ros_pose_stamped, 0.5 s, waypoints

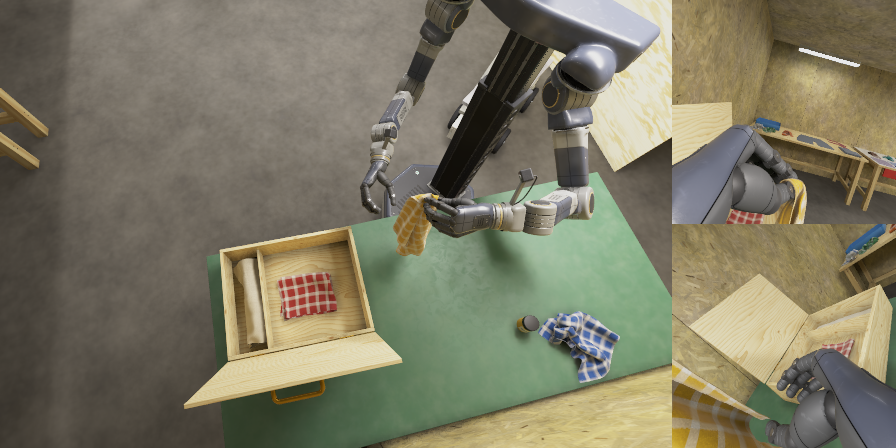R 570 66 1092, 24 95 -21, 97 -24 0, 36, tips 15 22 124, 21 73 125, 4 72 125, -13 73 122, -28 75 109. L 571 184 1291, 19 -89 -42, -91 0 -42, 0, tips 15 -38 125, 21 -49 125, 5 -49 126, -12 -47 122, -27 -49 109. Base. Camera 986 322 2060, -25 -29 -92, -75 66 0
right_pose: {position: {x: 0.5705, y: 0.0663, z: 1.0918}, orientation: {x: -0.613, y: -0.478, z: -0.496, w: 0.386}}
right_gripper: {position: 0.0359}
right_thumb: {thumb_x: 0.0146, thumb_y: 0.0216, thumb_z: 0.1243}
right_index: {index_x: 0.0215, index_y: 0.0727, index_z: 0.1251}
right_middle: {middle_x: 0.0039, middle_y: 0.0723, middle_z: 0.1251}
right_ring: {ring_x: -0.0130, ring_y: 0.0726, ring_z: 0.1215}
right_little: {little_x: -0.0279, little_y: 0.0745, little_z: 0.1095}
left_pose: {position: {x: 0.5712, y: 0.1841, z: 1.2913}, orientation: {x: 0.511, y: -0.671, z: 0.487, w: 0.227}}
left_gripper: {position: 0.0000}
left_thumb: {thumb_x: 0.0153, thumb_y: -0.0382, thumb_z: 0.1250}
left_index: {index_x: 0.0212, index_y: -0.0491, index_z: 0.1253}
left_middle: {middle_x: 0.0045, middle_y: -0.0494, middle_z: 0.1260}
left_ring: {ring_x: -0.0124, ring_y: -0.0473, ring_z: 0.1218}
left_little: {little_x: -0.0271, little_y: -0.0490, little_z: 0.1095}
base: {forward: 0.0000, left: 0.0000, turn_left: 0.000}

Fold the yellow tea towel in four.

right_pose: {position: {x: 0.5700, y: 0.0656, z: 1.0916}, orientation: {x: -0.613, y: -0.478, z: -0.496, w: 0.386}}
right_thumb: {thumb_x: 0.0148, thumb_y: 0.0214, thumb_z: 0.1243}
right_middle: {middle_x: 0.0039, middle_y: 0.0718, middle_z: 0.1251}
right_little: {little_x: -0.0279, little_y: 0.0739, little_z: 0.1095}
left_pose: {position: {x: 0.5708, y: 0.1833, z: 1.2914}, orientation: {x: 0.511, y: -0.671, z: 0.487, w: 0.227}}
left_thumb: {thumb_x: 0.0175, thumb_y: -0.0627, thumb_z: 0.1147}
left_index: {index_x: 0.0195, index_y: -0.0357, index_z: 0.1195}
left_middle: {middle_x: 0.0049, middle_y: -0.0415, middle_z: 0.1217}
left_ring: {ring_x: -0.0124, ring_y: -0.0472, ring_z: 0.1218}
left_little: {little_x: -0.0270, little_y: -0.0490, little_z: 0.1095}
